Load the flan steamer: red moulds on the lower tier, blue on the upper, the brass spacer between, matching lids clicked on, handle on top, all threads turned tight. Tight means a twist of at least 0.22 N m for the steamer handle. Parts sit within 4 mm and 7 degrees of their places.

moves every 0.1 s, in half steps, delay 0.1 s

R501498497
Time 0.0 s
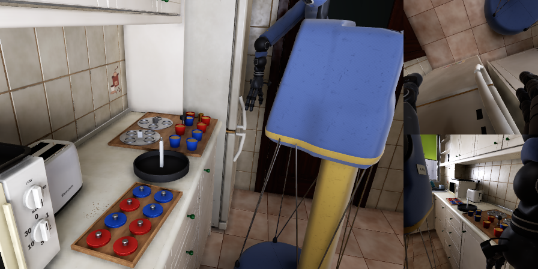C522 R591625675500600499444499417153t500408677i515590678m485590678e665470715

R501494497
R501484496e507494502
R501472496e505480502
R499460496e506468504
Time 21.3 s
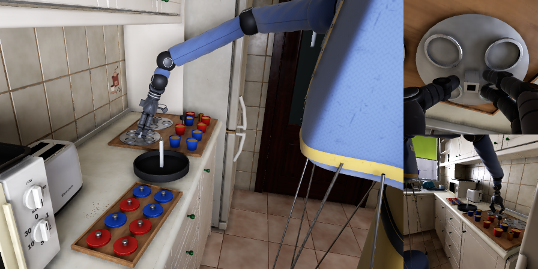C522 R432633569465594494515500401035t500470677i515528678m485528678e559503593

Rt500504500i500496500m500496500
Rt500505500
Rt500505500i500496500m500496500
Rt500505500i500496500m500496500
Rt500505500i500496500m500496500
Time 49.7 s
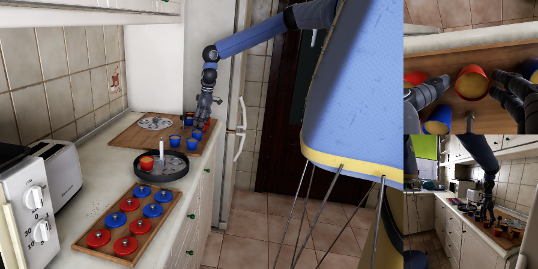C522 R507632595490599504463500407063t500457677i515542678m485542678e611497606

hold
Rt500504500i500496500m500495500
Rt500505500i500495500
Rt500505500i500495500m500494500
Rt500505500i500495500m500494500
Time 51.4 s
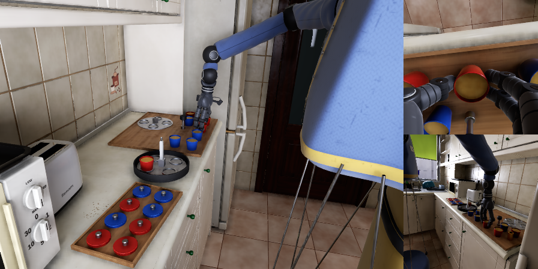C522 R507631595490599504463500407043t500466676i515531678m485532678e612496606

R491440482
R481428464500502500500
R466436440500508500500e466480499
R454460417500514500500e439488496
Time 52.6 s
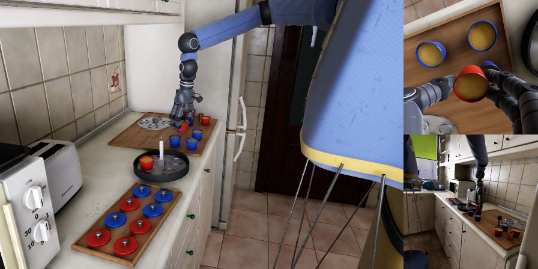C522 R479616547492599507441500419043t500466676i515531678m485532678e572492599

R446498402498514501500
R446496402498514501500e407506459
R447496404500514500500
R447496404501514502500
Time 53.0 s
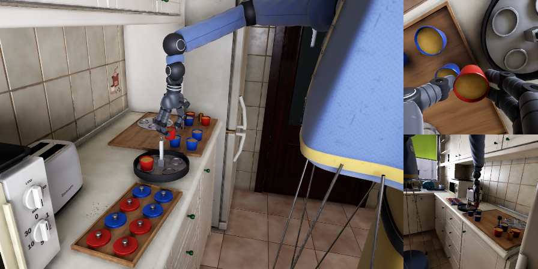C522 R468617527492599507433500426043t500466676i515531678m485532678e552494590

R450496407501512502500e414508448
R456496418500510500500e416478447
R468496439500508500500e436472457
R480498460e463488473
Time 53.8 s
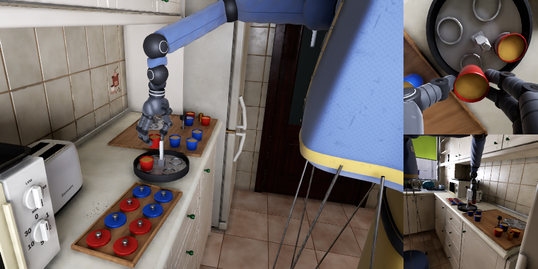C522 R458616511493599507427500431043t500466676i515531678m485532678e533491578

hold
hold
hold
R501498497
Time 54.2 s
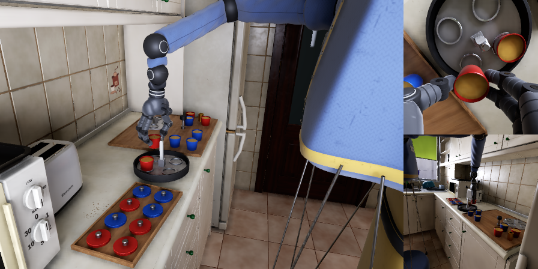C522 R458617511493599507427500431043t500466676i515531678m485532678e532491578

hold
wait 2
R502508495
R504522494502500499500
R504540494
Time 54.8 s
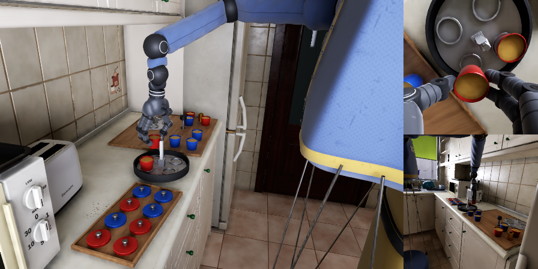C522 R459619511493599508427500431043t500466676i515531678m485532678e532492577

R504548494
R505542496
R503530497
R501520497
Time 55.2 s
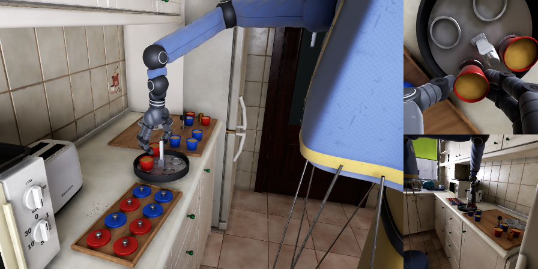C522 R459628511493599508427501431043t500466676i515531678m485532678e531498576

R501514497
R501506497e500500500
Re500498500
hold
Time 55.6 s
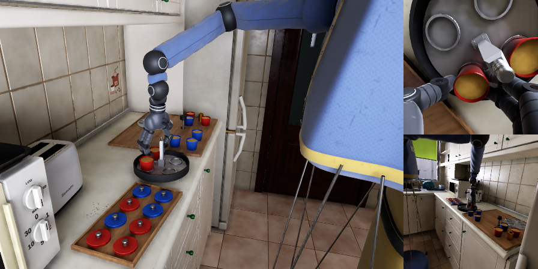C522 R459631511493599508427500431043t500466676i515531678m485532678e530499576

hold
R501496497
hold
Rt500506499i500496499m500495499
Rt500501500i500499500m500499500
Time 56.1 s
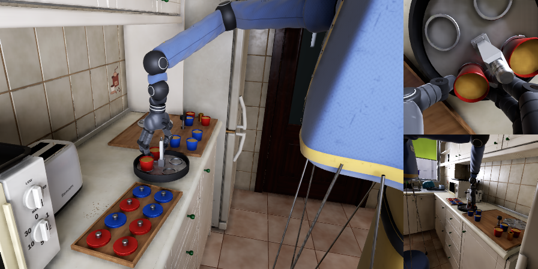C522 R459631511493599508427500431046t500464677i515532678m485533678e531499576

Rt500498500i500502500m500502500
Rt500497500i500503500m500503500
Rt500496500i500504500m500504500
Rt500492500i500508500m500508500
Ri500508500m500508500
hold
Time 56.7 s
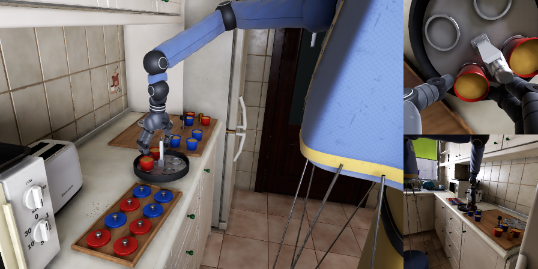C522 R459631511493599508427500431059t500458676i515539678m485539678e531499576

Ri500504500
hold
hold
hold
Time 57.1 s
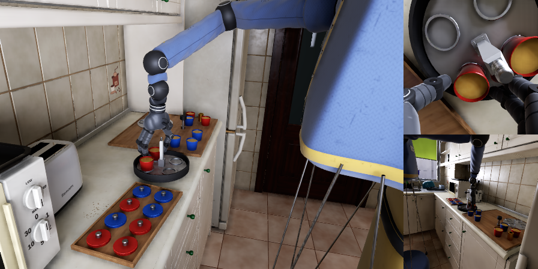C522 R459631511493599508427500431064t500456676i515542678m485542678e531499576

R501488497
R501474497
R504452505
R511430519
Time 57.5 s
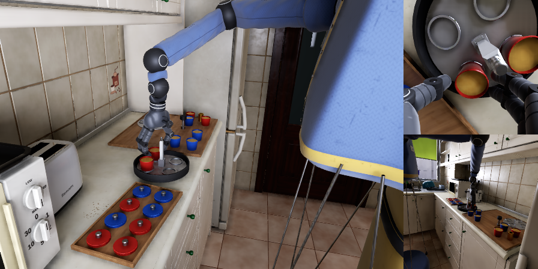C522 R459626511493599508427500431064t500456676i515542678m485542678e532497577

R525430546500496500500e549458538
R539452573499494498500e570466548
R545476592497492497500e582482552
R550492599497492497500e591496553
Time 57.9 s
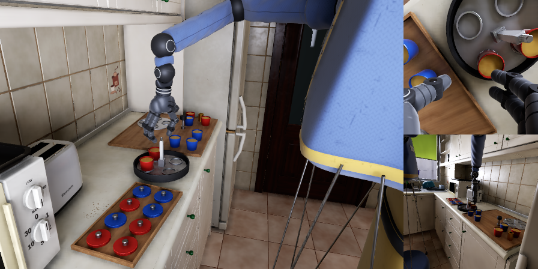C522 R467615528493600506431500428064t500456676i515542678m485542678e545490586

R547496602499494498500e589492547
R552506600499494496500
R549498597499494496500
R547496598499494498500e585498536
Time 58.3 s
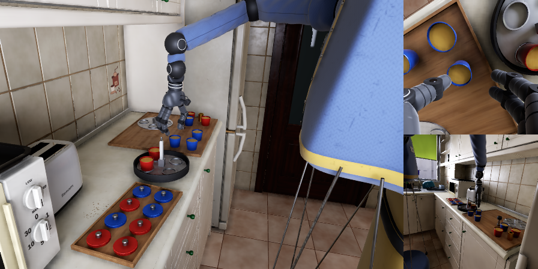C522 R477616549495600505434500425064t500456676i515542678m485542678e564488596

R550500599499494498500e583500530
R550500599499494498500e581500526
R552502598499494498500e576504522
R550498601499494498500
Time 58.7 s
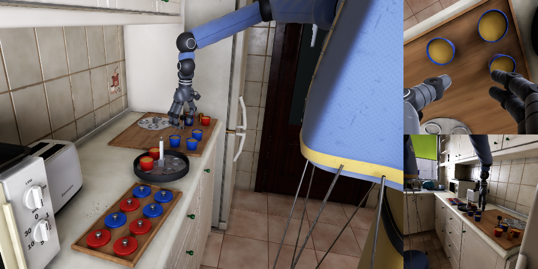C522 R486617568496600503437500422064t500456676i515542678m485542678e582488602

R550500599499494498500
R551504597501494496500
R548496600501494497500e556498508
R547498598499492498500e551496507
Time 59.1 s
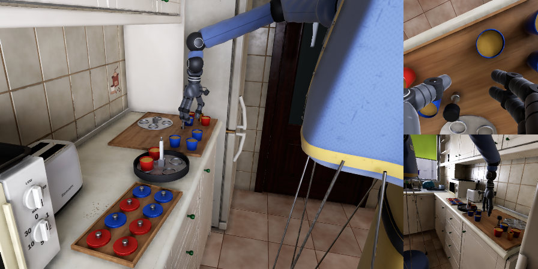C522 R496618589497600502441500419064t500456676i515542678m485542678e596488605

R549498597499492498500
R550496599501494497500
R550502593501494497500
R544500588499494498500e526502501
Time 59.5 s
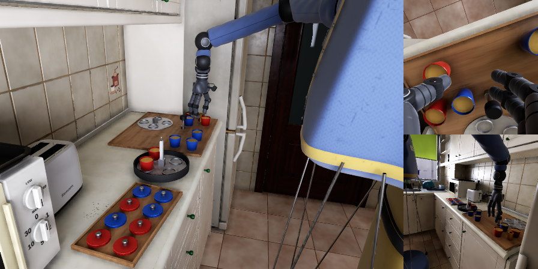C522 R507618613499600500446500416064t500456676i515542678m485542678e607488606

R537498574499496498500
R526496550501498497500
R514496527
hold
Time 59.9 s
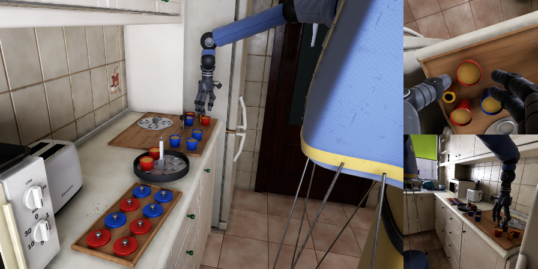C522 R512619623500600500447500415064t500456676i515542678m485542678e610488606

R502496499
hold
hold
hold
R502512495
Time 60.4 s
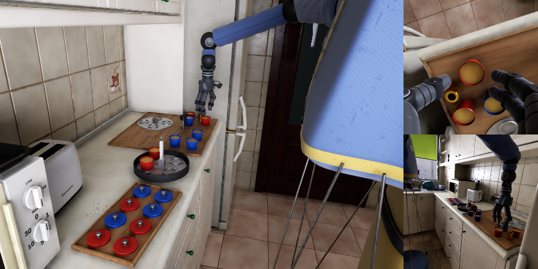C522 R512618623500600500447500415064t500456676i515542678m485542678e610488606

R502530495500498500500
R502546495
R503552497
R503542497
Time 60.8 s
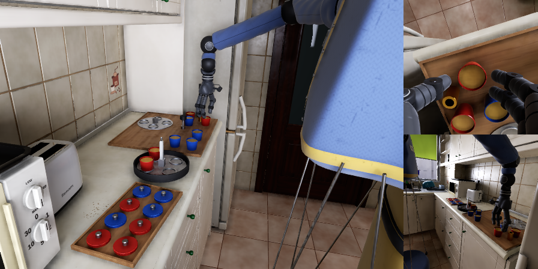C522 R512626622500600500448500415064t500456676i515542678m485542678e608492606

R501526497
hold
R502500495
hold
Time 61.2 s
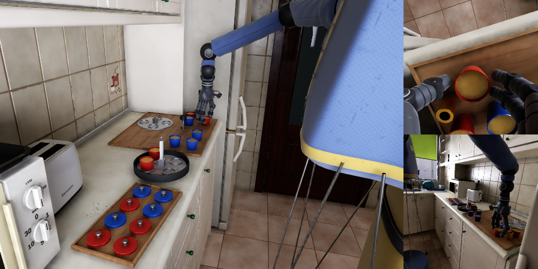C522 R512632622500600500448500415064t500456676i515542678m485542678e607493606

hold
Rt500504500i500496500m500496500
Rt500505500i500495500m500495500
Rm500495500
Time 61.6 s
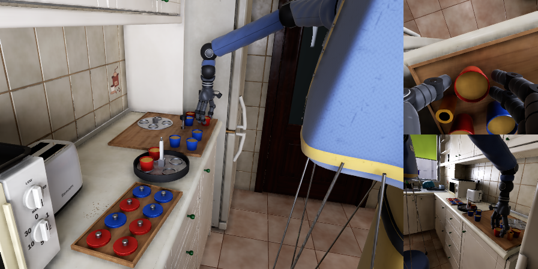C522 R512632622500600500448500415057t500460677i515539678m485539678e607493606

Rt500505500i500495500m500495500
R501496497t500505500i500495500m500495500
Rt500505500i500495500m500495500
Rt500505500i500495500m500495500
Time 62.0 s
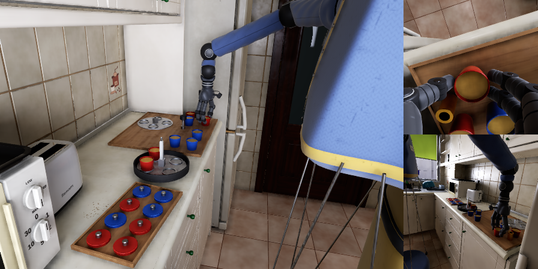C522 R512632622500600500448500415048t500464677i515534678m485535678e607493606

Rt500505500i500495500m500499500
Rt500499500i500499500
Rt500504499i500498500m500496499
Rt500509498i500494499m500492498
Rt500513497i500491498m500489498
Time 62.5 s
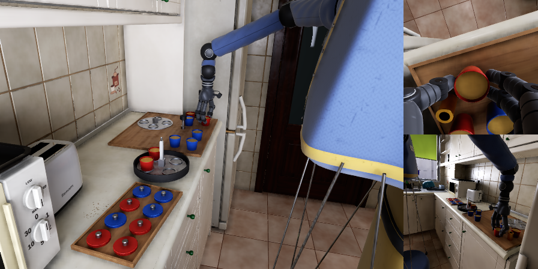C522 R512632622500600500448500415045t500466677i515532678m485533678e607493606

Rm500490498
Rt500513497i500491498m500489498
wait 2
R501480496e496490499
R502466487
R507462455500502500500
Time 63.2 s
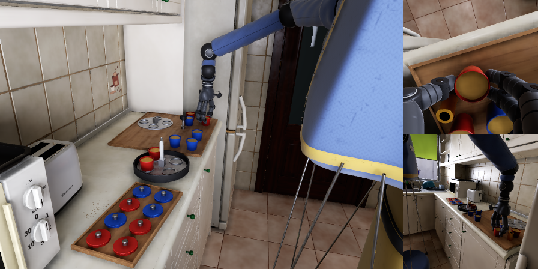C522 R512630622500600500448500415043t500467677i515532678m485533678e608491606

R513472421500504500500
R515480397500506500500
R516484388e511496500
R517486386497504499500
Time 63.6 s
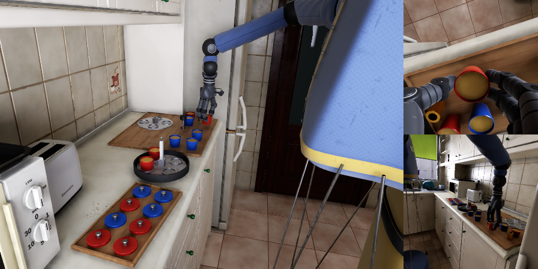C522 R514625606499600501445500416043t500467677i515532678m485533678e613490606

R514486385497506499500
R516488384497506499500
R516484384498506501500
R517486386e487498498
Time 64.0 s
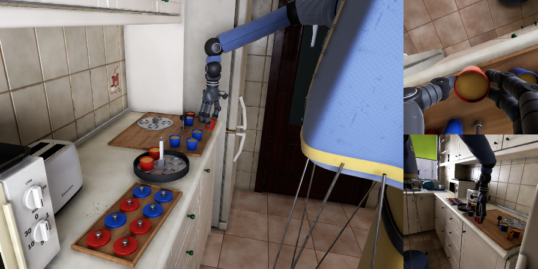C522 R518622582500600500442500418043t500467677i515532678m485533678e613491606

R516486384499504498500
R513486385499506498500
R508486385497506499500
R494486388498506501500e440498493
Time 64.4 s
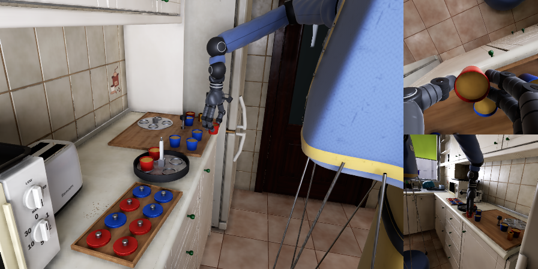C522 R521620556500600501439501421043t500467677i515532678m485533678e606491606

R478486389498506501500e420492490
R461486391498506501500
R448486395497506499500
R440488402
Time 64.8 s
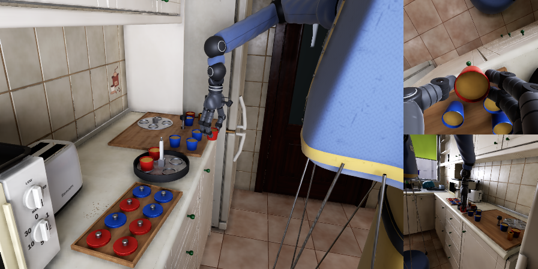C522 R514618534500600500435500424043t500467677i515532678m485533678e585490603

R433486405500504500500
R433488407500506500500
R433488407498506501500e391492456
R434488409498506501500e396492452
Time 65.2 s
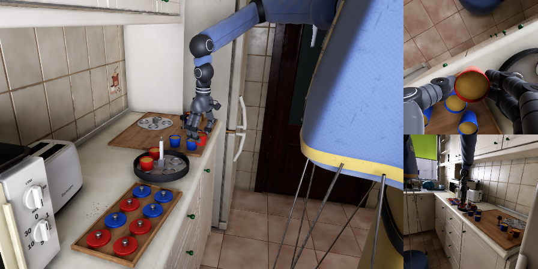C522 R502616517501600500433501426043t500467677i515532678m485533678e560490594

R434486409e399494447
R433488407500504500500
R434488409499506503500
R438494414499506503500
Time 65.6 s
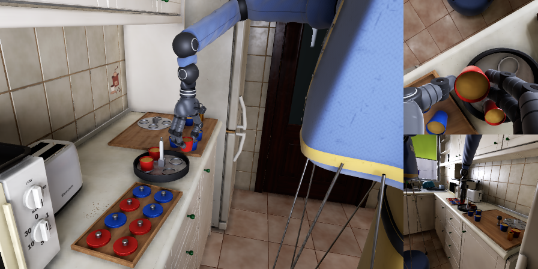C522 R488614498501600500430501428043t500467677i515532678m485533678e537489581

R446498424499506503500e430506446
R462506446
R480512469500502500500
R493510487
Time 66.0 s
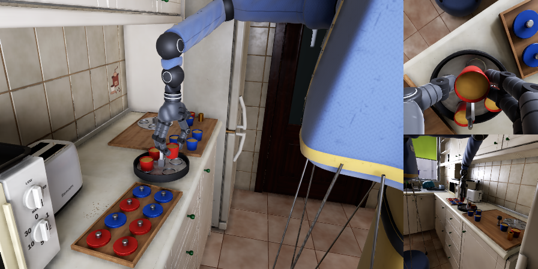C522 R477615485500600500428500431043t500467677i515532678m485533678e526491572

hold
hold
hold
R501510497
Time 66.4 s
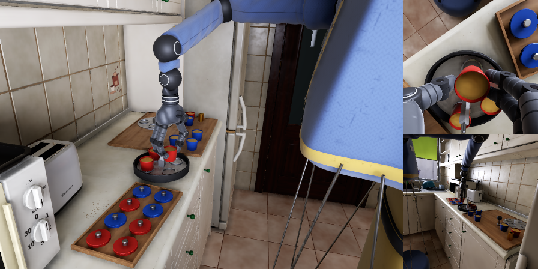C522 R477616484500600500427500431043t500467677i515532678m485533678e525491572

R499524498501500502500
R500540500
R498548501
R501546497
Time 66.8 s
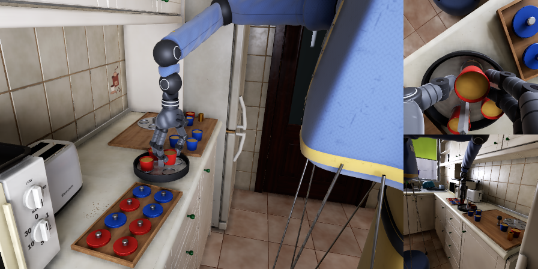C522 R477623485500600500427500431043t500467677i515532678m485533678e525497571

R501532497
R501520497
R501514497e499508498
R501506497
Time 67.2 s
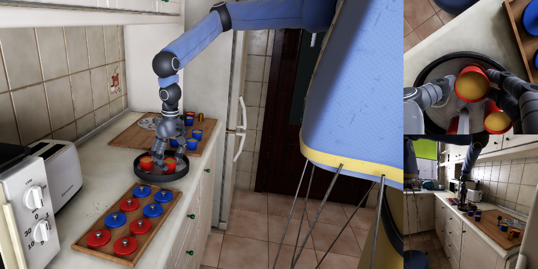C522 R477630485500600500427500431043t500467677i515532678m485533678e524501571

hold
hold
hold
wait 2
R501498497
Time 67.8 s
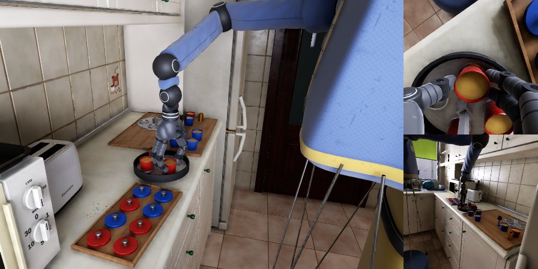C522 R476631485499600500427500431044t500467677i515532678m485533679e524501571

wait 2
Rt500506499i500495499m500494499
Rt500500499i500499500m500499500
Rt500498500i500502500m500502500
Rt500497500i500503500m500503500
Rt500497500i500504500m500504500
Rt500492500i500508500m500507500
Rt500492500i500508500m500507500
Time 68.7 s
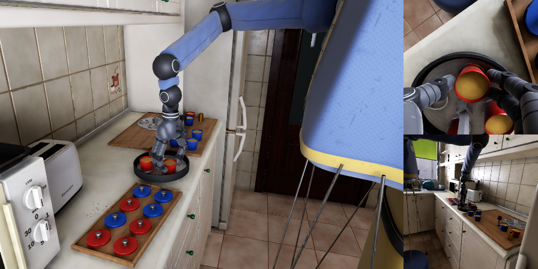C522 R476631485499600500427500431051t500463677i515535678m485537679e524501571

hold
hold
hold
hold
hold
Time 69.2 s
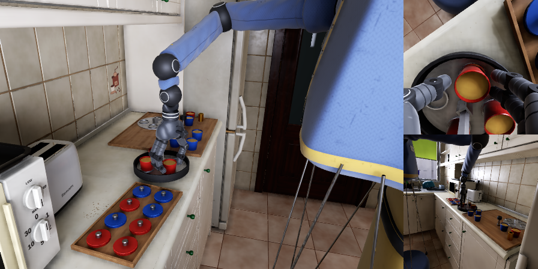C522 R476631485499600500427500431064t500456677i515542678m485542679e524501571

R503488497
R503472497
R515452505
R536438517500502500500
R559438536e558458550
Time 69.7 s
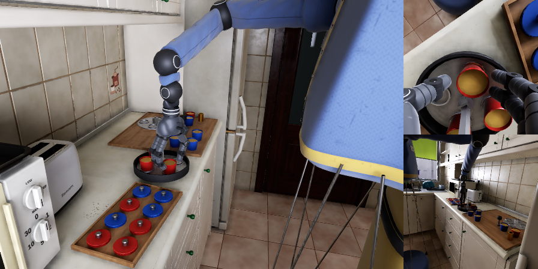C522 R480622487499600500427499432064t500456677i515542678m485543679e528496574

R575452556500504500500
R570470579
R551482597501504497500e601486564
R527488607501504497500e598484557
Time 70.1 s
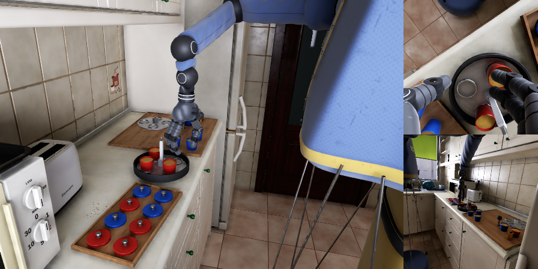C522 R493615502499600500426499433064t500456677i515543678m485543679e547490587

R509490611501504497500e594484550
R502492614
R499494613502504499500
R498494613
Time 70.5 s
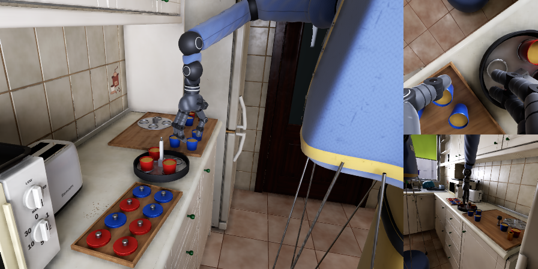C522 R494614523500600500424500435064t500456677i515543678m485543679e565488596

R498492615500504500500e578494528
R498492615500504500500e569492522
R498492613503504501500e564494520
R499494611e554498515
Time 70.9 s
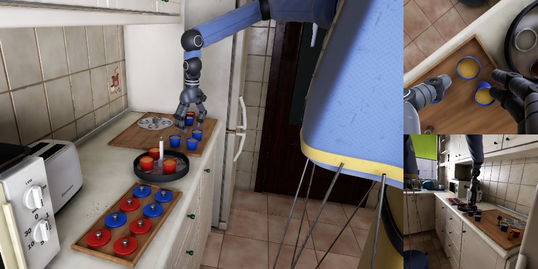C522 R493613548500600499422499437064t500456677i515543678m485543679e580486601

R499494613502504499500e546498511
R498492615502504499500e539496509
R498492613502504499500
R498492613
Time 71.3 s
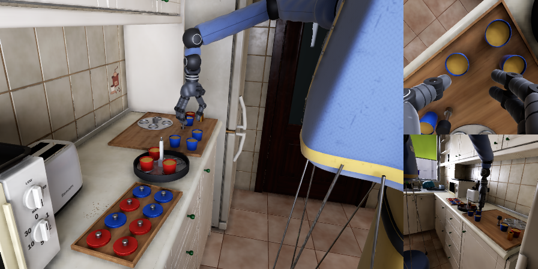C522 R492612575500600499421499439064t500456677i515543678m485543679e589485603

R499496613503504501500
R500492614503504501500e516498503
R499492613503504501500
R497490611
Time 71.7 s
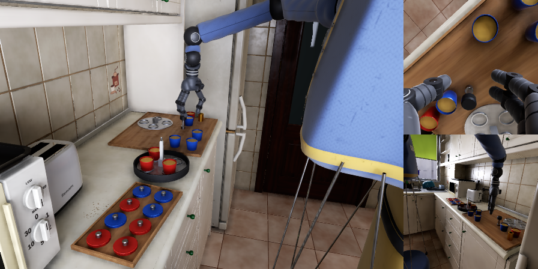C522 R492612597500600499419499441064t500456677i515543678m485543679e593485604

R499494613502504499500
R499494613502504499500
R499494611503504501500e475502494
R497502607503504501500
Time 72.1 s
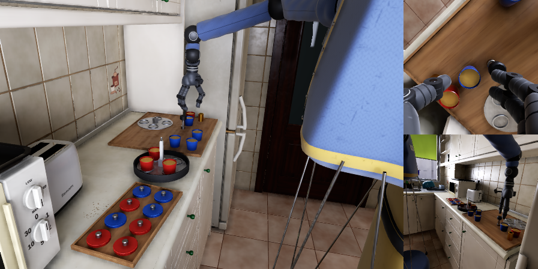C522 R491611624500600499418499443064t500456677i515543678m485543679e591486604

R498518596
R501530568504502499500
R501536534504502501500
R500526506503502501500
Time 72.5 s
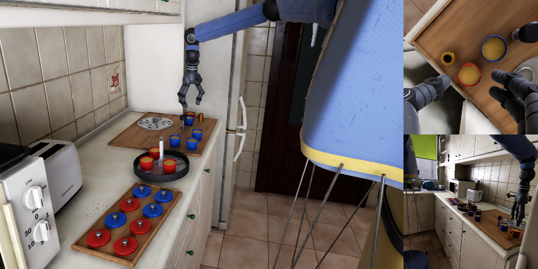C522 R490616639500600499417500444064t500456677i515543678m485543679e586489603

R503510497
hold
hold
hold
